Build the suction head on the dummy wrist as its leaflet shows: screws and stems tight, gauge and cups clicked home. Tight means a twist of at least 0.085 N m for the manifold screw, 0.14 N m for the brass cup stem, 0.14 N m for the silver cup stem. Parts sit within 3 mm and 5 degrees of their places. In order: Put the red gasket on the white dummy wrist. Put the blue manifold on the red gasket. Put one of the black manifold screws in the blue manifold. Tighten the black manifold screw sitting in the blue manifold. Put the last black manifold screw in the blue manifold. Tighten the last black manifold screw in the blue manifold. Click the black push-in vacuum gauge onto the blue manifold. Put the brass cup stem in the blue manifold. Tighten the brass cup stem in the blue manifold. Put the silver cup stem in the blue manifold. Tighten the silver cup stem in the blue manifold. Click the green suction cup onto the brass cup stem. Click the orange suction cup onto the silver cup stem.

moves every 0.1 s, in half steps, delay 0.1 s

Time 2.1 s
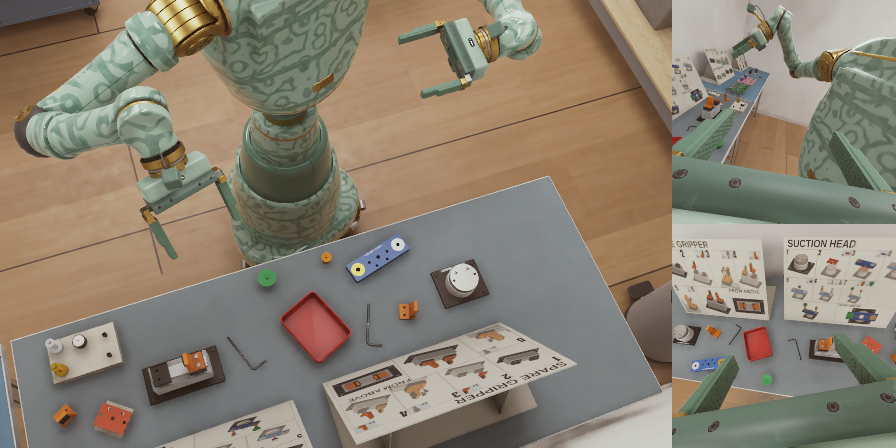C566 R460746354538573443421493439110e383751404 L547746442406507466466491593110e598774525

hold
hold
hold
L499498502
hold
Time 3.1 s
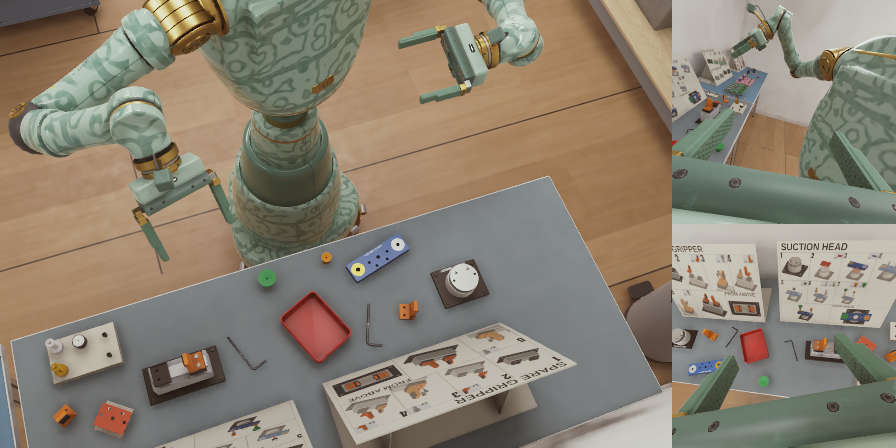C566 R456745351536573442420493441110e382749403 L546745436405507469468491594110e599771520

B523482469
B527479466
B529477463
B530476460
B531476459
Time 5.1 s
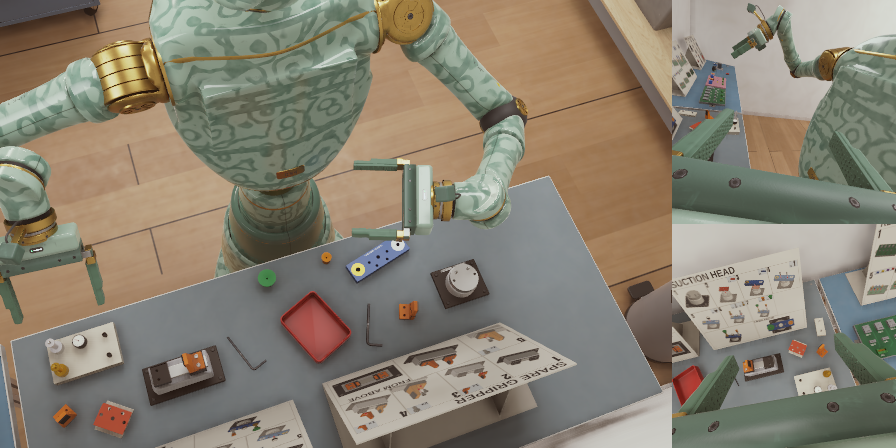C566 R407746321515573433405493471107e353749395 L520745372400507502501491600110e597771433

R489568509514510496500
R487590509518516495500
R486606504520520496500
R488610498520520496500
R492610491522520496500
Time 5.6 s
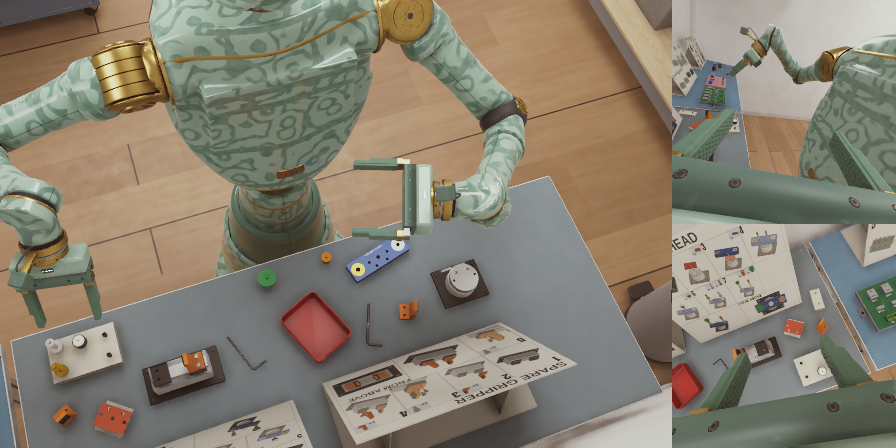C566 R404768322510582443401501484079e355756401 L520745372400507502501491600110e597771433

R495610484522520496500e506508487
R497608476520520498500e508504473
R501604469520522498500e510498459
R503600461519522500500e516500446
R505598456517520499500e530520442
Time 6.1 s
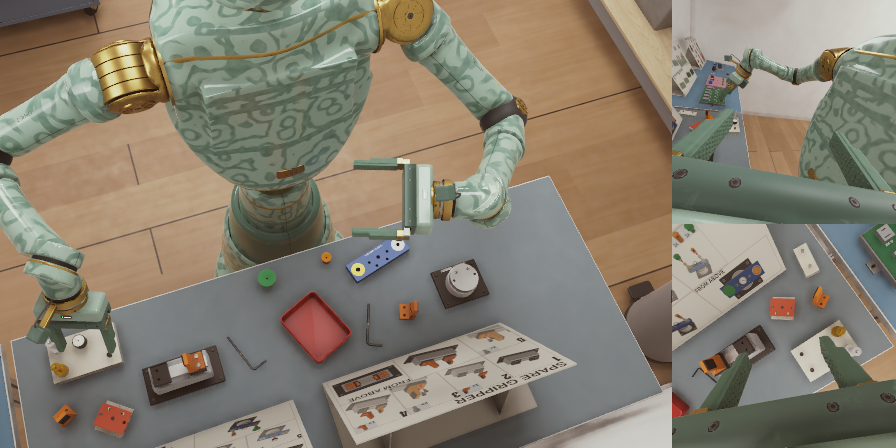C566 R403798316503592460400505504079e357758396 L520745372400507502501491600110e597771433

R507596450516520501500e548548446
R510592447515520500500e564564447
R513586445513518500500e572564449
R514580448512516502500
R514568454510512503500
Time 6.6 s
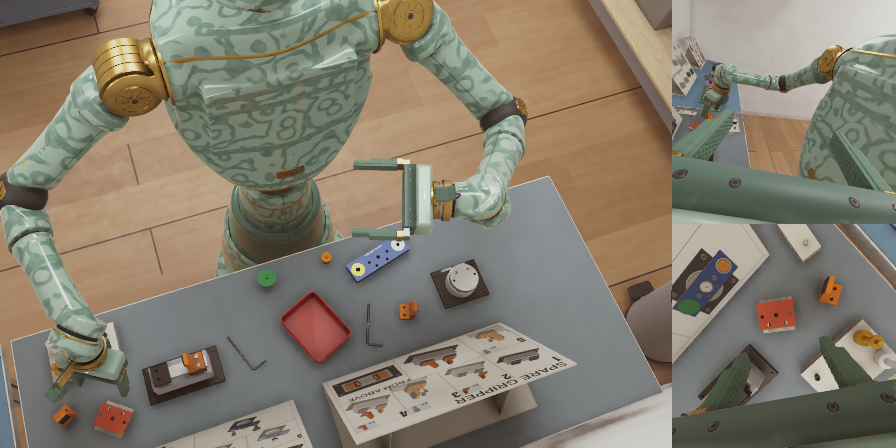C566 R405823303496597475403502522079e371770382 L520745372400508502501491600110e597771433

R511554464506510502500
R507538477502506501500
R502524488500504500500
R500508494
R501502498
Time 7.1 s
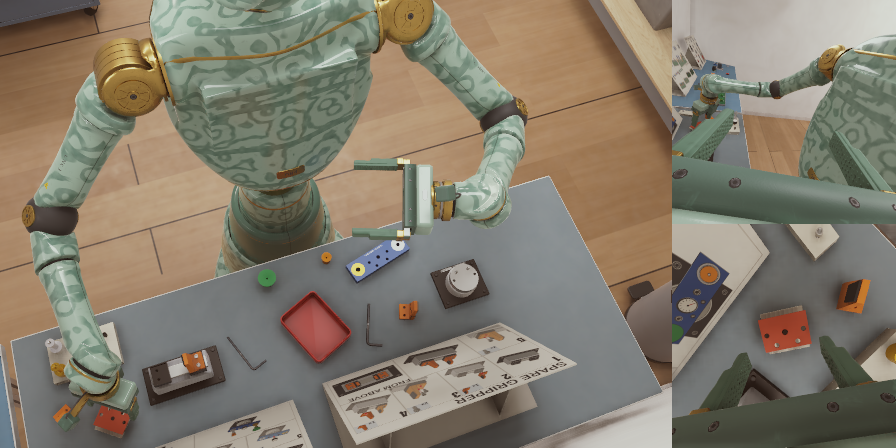C566 R407835296494598480404500529079e383777374 L520745372400507502501491600110e597771433

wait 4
R498498499
hold
hold
hold
R498512501
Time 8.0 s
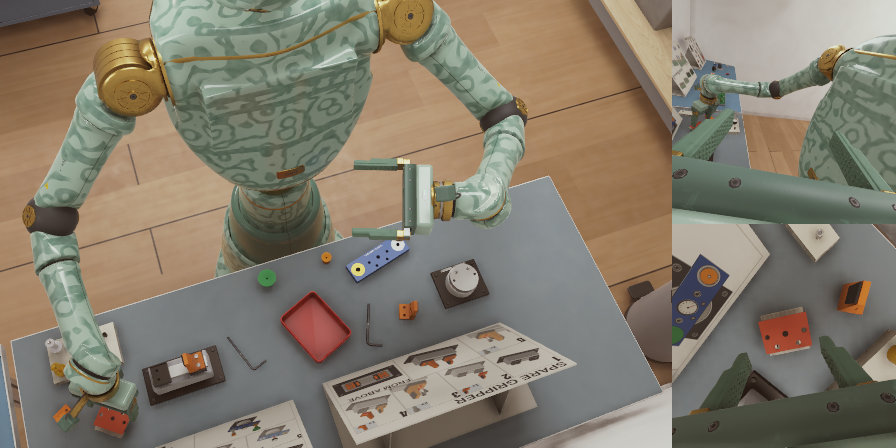C566 R407835295494598479404500529079e384777374 L520745372400507502501491600110e597771433

R496526501
R496536501
R496536499
R496530499
R498520501
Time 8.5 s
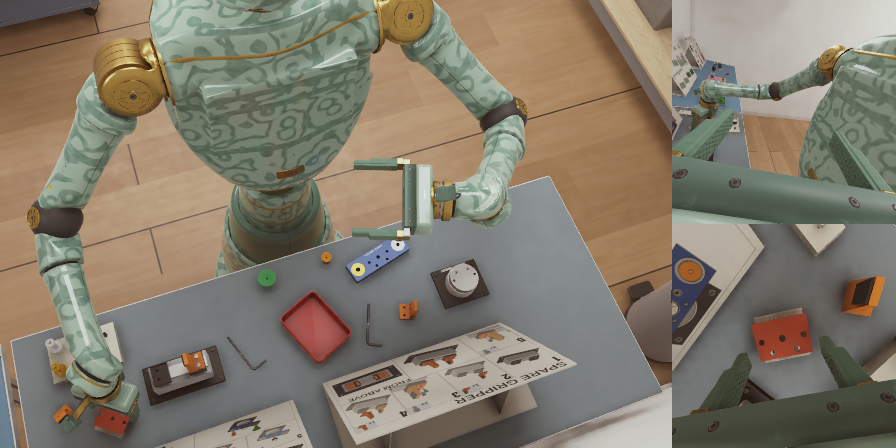C566 R406842295494598480404500529079e385778374 L520745372400507502501491600110e597771433

R499510502
hold
hold
R500498500500500500496
hold
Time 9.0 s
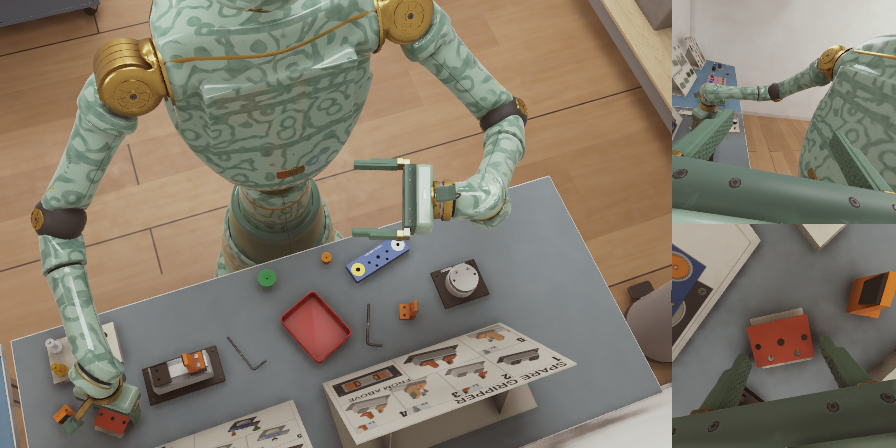C566 R405845295494598479404500529079e386779374 L520745372400507502501491600110e597771433

R500500500500500500496
R500500500500500500496
R500498500500500500496
R499498502500500500496
R499498502500500500496
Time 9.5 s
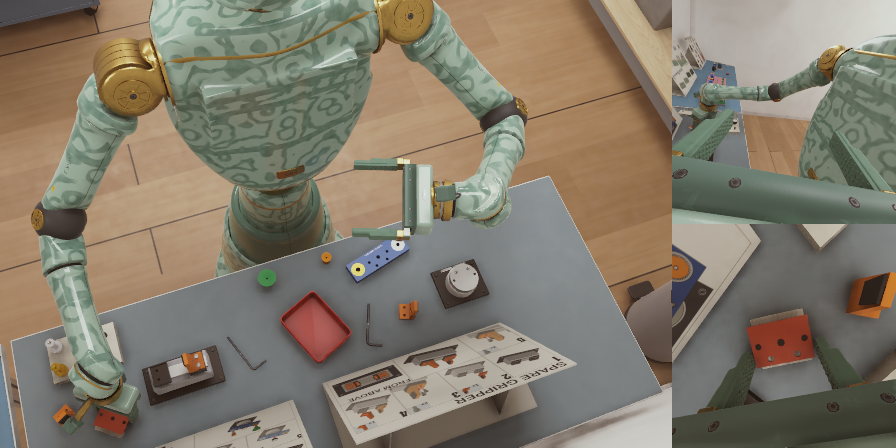C566 R405845295494598480404500529069e387779374 L520745372400507502501491600110e597771433

R500500500500500500496
R500500500500500500496
R500500500500500500496
hold
R499500502500500500496
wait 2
R500500500
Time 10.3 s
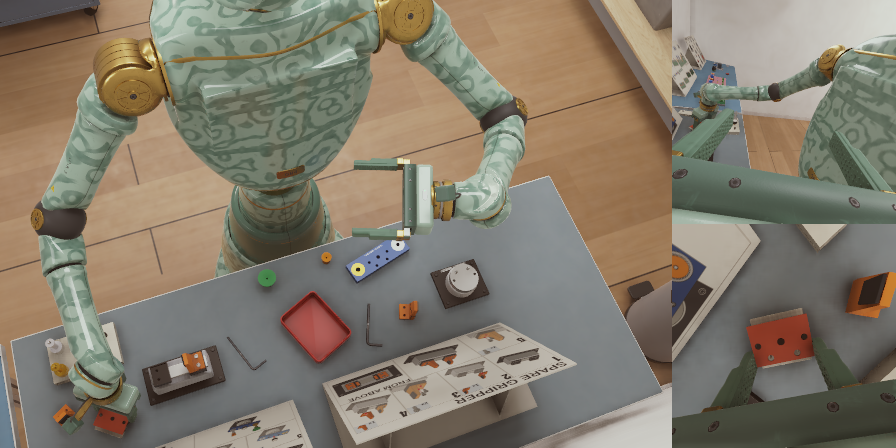C566 R405845295494598480404500529063e386779374 L520745372400507502501491600110e597771433

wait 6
R502492501
R502480501
R504466499
R511456497
R535446490
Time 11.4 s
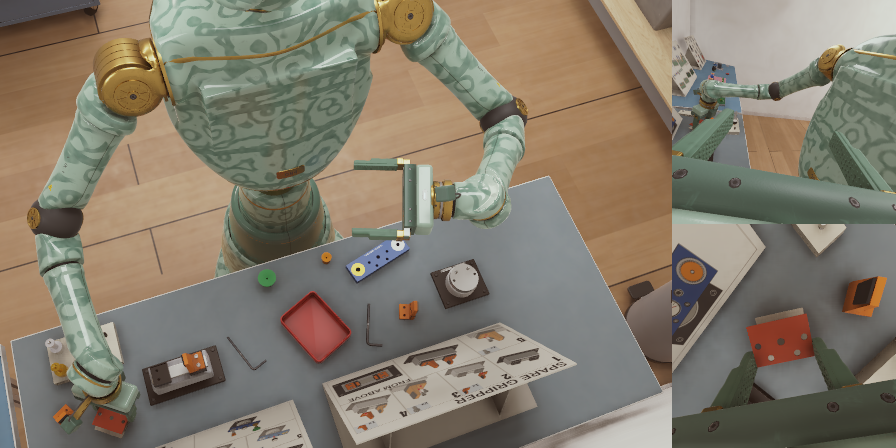C566 R406840295494598479404500529063e385778374 L520745372400507502501491600110e597771433

R558442482e528500475
R579448482500500500500e545504470
R593458484e554506466
R597466490e560506468
R599474497
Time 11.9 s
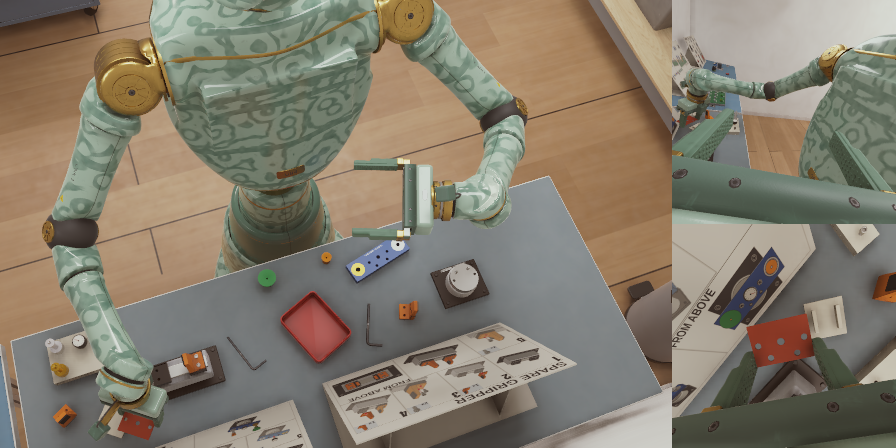C566 R428827291494598480404500529063e396778366 L520745372400507502501491600110e597771433

R601480504
R602486515501498498500
R599490524
R596492534
R590494540
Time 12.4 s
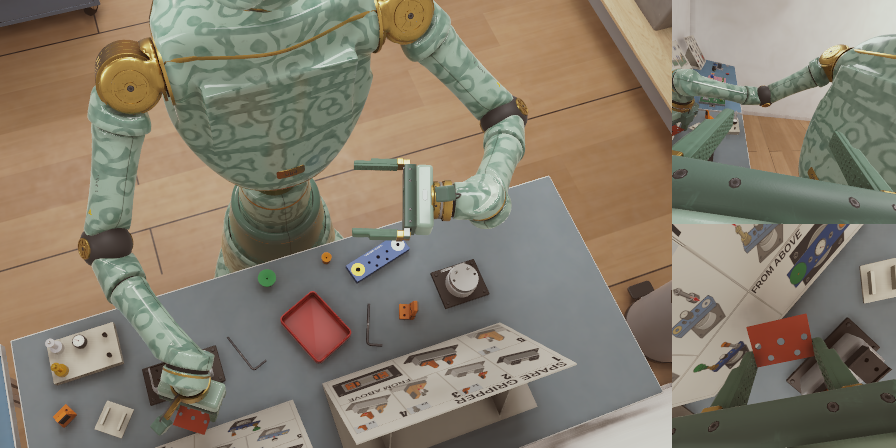C566 R452823295494598480404500529063e409780362 L520745372400507502501491600110e597771433

R578498545
R562500542
R547502537e531516514
R533502529500498500500
R519500519
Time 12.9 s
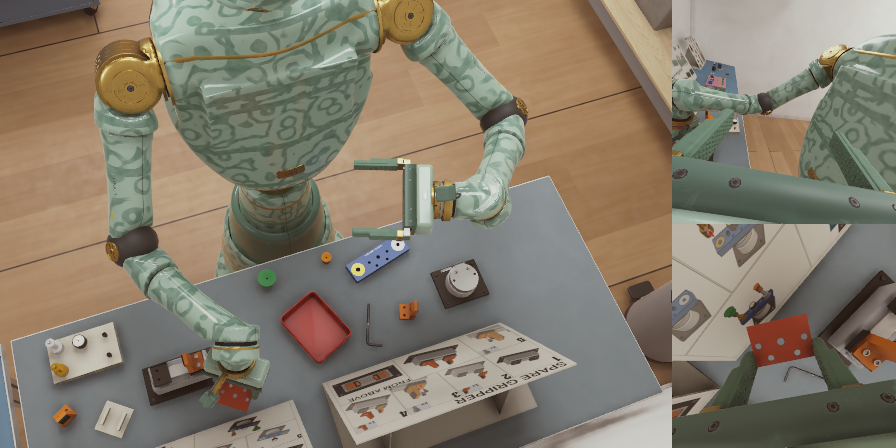C566 R469823305495598480404500528063e420784364 L520745372400507502501491600110e597771433

R510500509
hold
hold
hold
B500501503
B499504512
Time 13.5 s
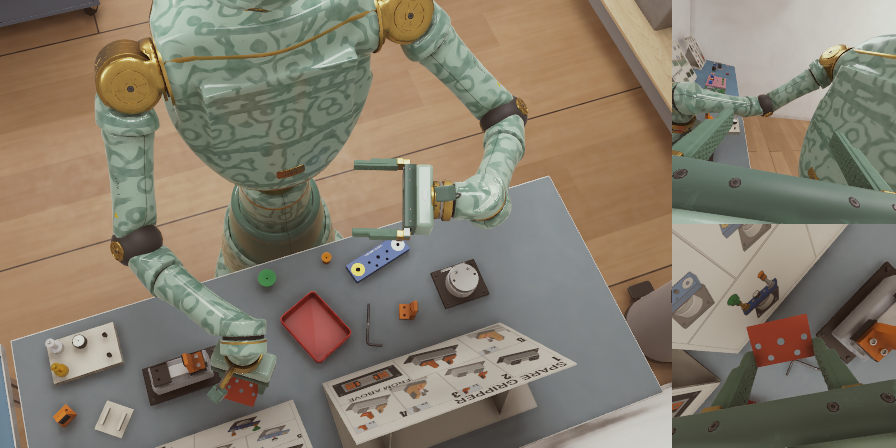C566 R471823307495598480404500528063e422785365 L520745372400507502501491600110e597771433

B497509525
B495515538
B494519549
B492523559
B491526567
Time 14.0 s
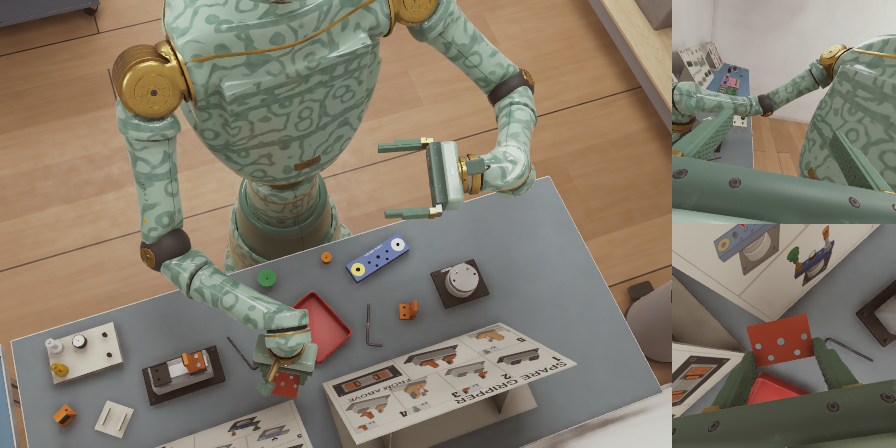C566 R495823312497598479401500515063e435785363 L535745383401507489488491599110e603771449

B490527573
B489528576
B489529576
B490528574
B491526570
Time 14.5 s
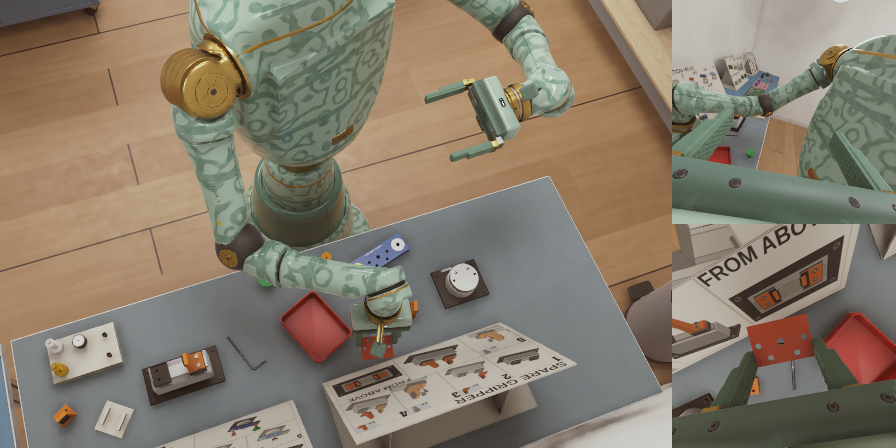C566 R541823332503598479401500488063e469785365 L560745411408507462462491592110e608771493

B492524564
B493521554
B494517543
B496512531
B498507518
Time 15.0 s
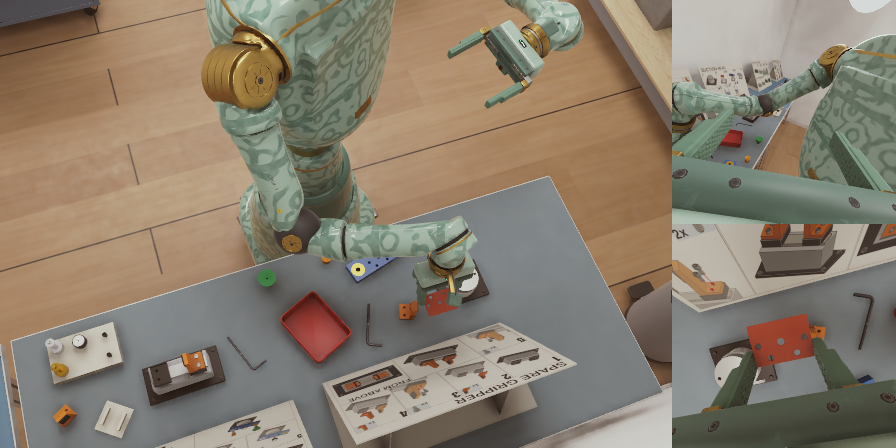C566 R572823355507598480405500468063e496785374 L574745437417507444444491582110e603771528

hold
hold
hold
hold
hold
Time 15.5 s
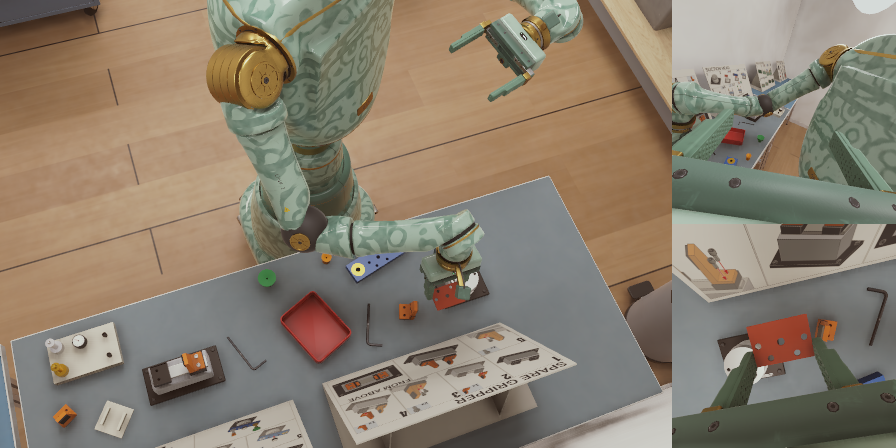C566 R574823357507598481406500466063e500785375 L575745439418507443442491581110e602771533

R510500514
R525504528
R540508546
R550512555
R548520554
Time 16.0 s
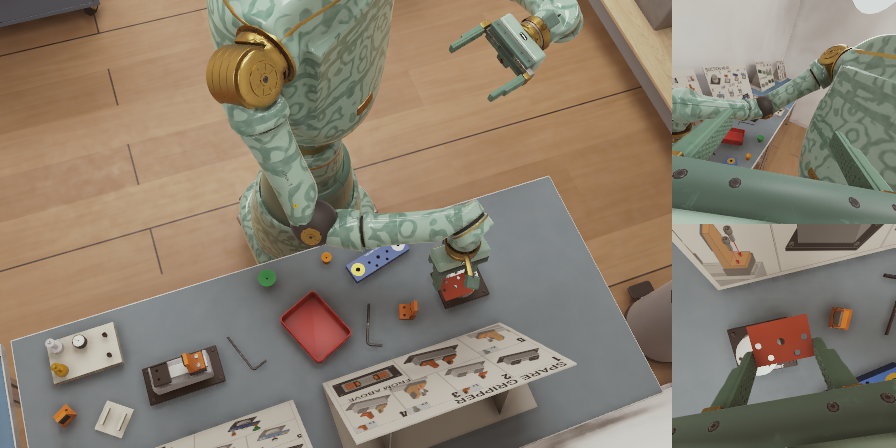C566 R580825364507598481406500466063e504785378 L575745439418507443442491581110e602771533

R537526543501502498500
R522524525
R509520511
R503512505
hold
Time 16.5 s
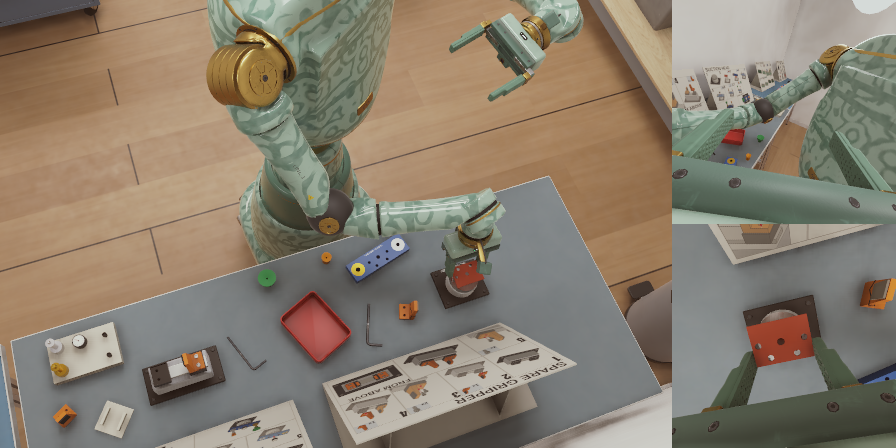C566 R588831372507598481406501467063e512784384 L575745439418507443442491581110e602771533

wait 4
R499498502
hold
hold
hold
R500502500
R500506500501500502500
R500508500
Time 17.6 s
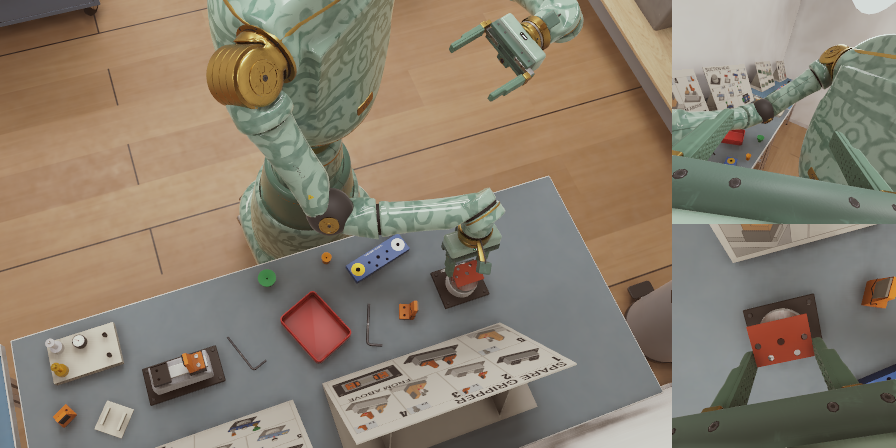C566 R588832372507598481406500467063e512784384 L575745439418507443442491581110e602771533

R498510499
R498510499
R498510499
R500510500
R500510500
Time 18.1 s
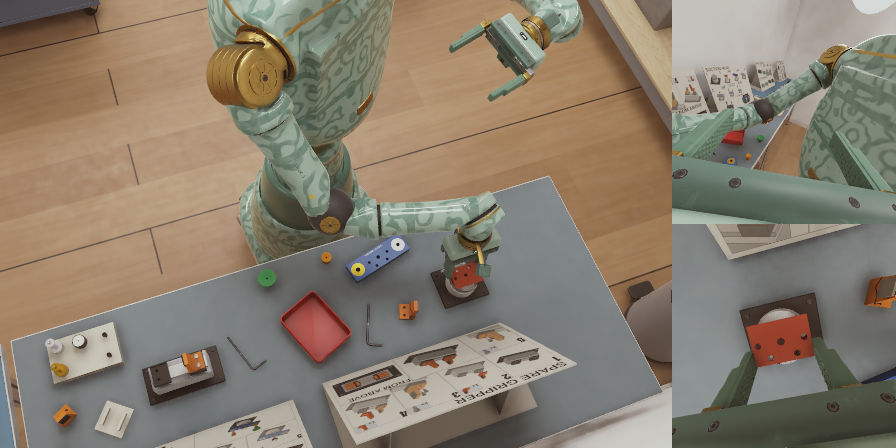C566 R588834372506598481406500467063e512784384 L575745439418507443442491581110e602771533

R500508500
R499508502
R499506502
hold
hold
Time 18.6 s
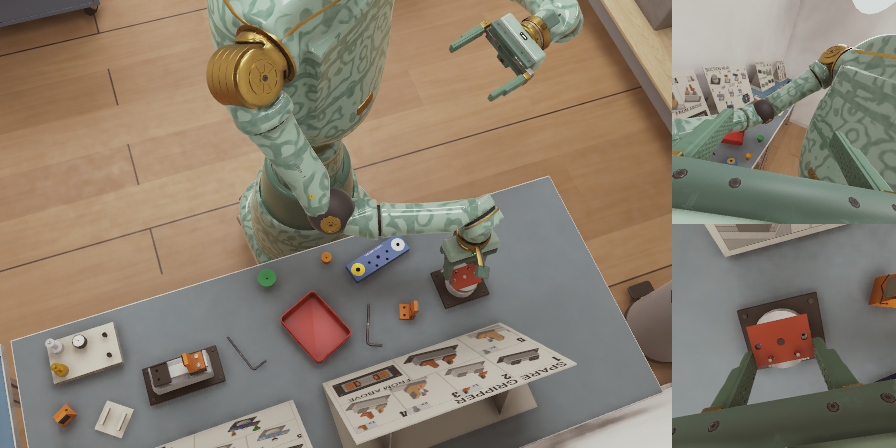C566 R588837372506598481406500467063e512784385 L575745439418507443442491581110e602771533

R498500499500500500514
hold
hold
hold
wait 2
R500480500
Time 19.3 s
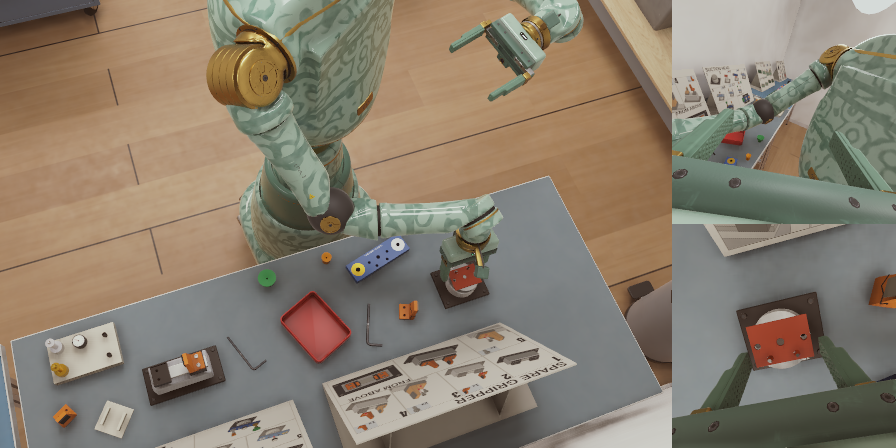C566 R588837372506598481406500467077e512784384 L575745439418507443442491581110e602771533

R498460499500498500500
R489452495501484502500
R479456487502468507500
R464466481503446511500
R448478478504428514485
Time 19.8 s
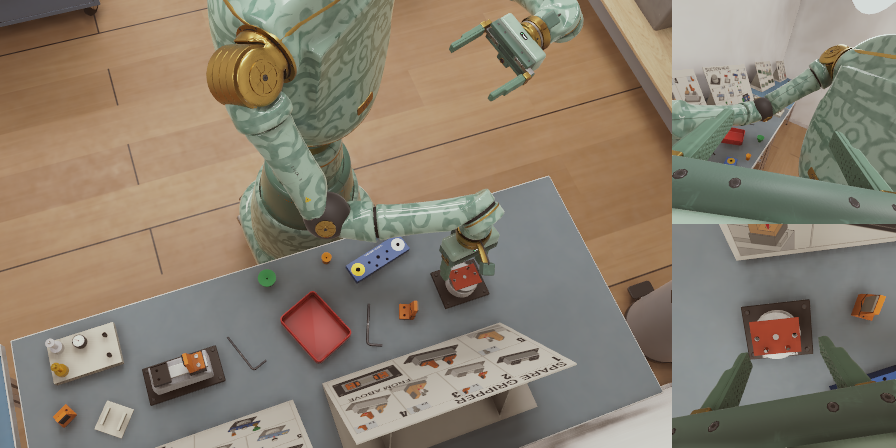C566 R585827370506598483413497452077e510784382 L575745439418507443442491581110e602771533

R438490485504418516500
R430498495505414516500e443504466
R427504507506412514500e437506472
R423510518507412512500e432506475
R418516529507412511500e427506480
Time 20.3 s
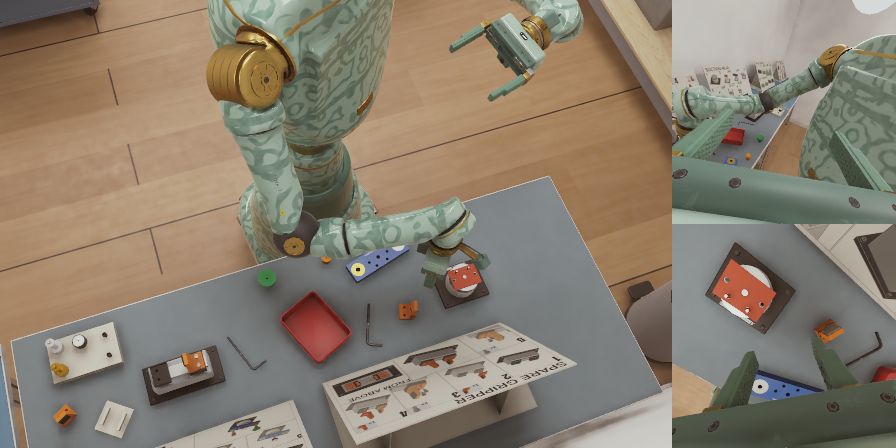C566 R567825369504599490472492404062e496784372 L575745439418507443442491581110e602771533

R415520539508414509500e425506485
R419524546508420509500e428506495
R424530550508428507500e435508501
R438534544507442504500e446510506
R455534532505460504500e461510511
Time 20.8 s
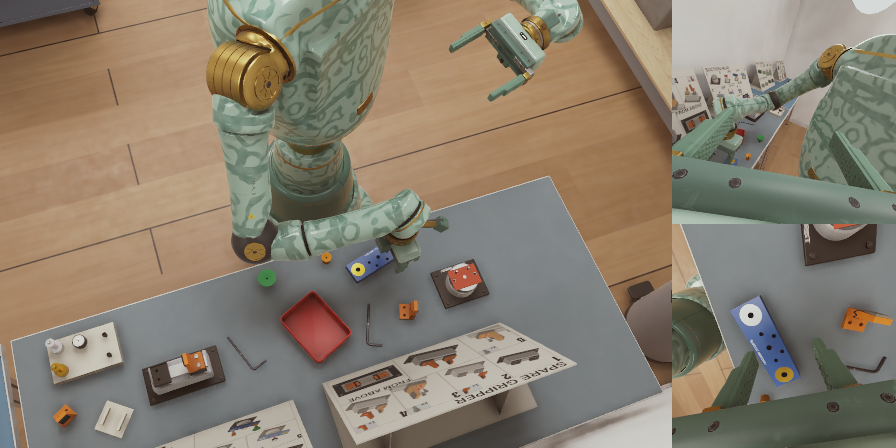C566 R546832380502600498543498410062e477786369 L575745439418507443442491581110e602771533

R475528520503478503500
R488522511502490501500
R494512505500496500500
R498504501
hold
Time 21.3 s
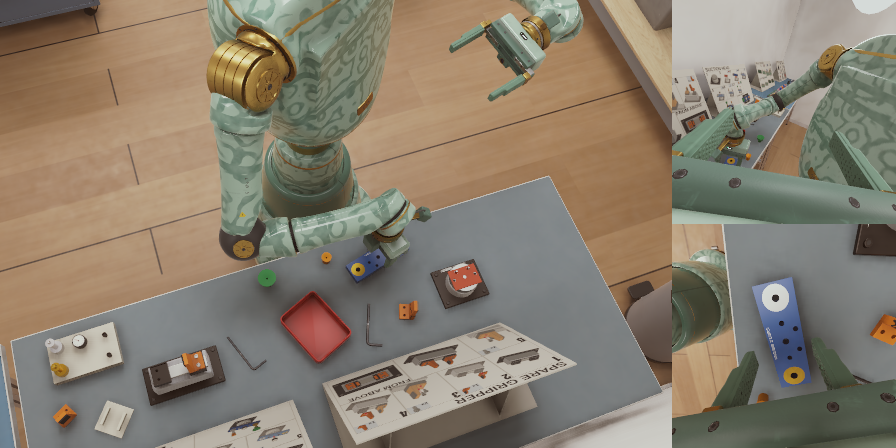C566 R542837383500600500557500418062e470788371 L575745439418507443442491581110e602771533

hold
R500512500
R501528498
R502536499
R502536499500502500500
R501530498
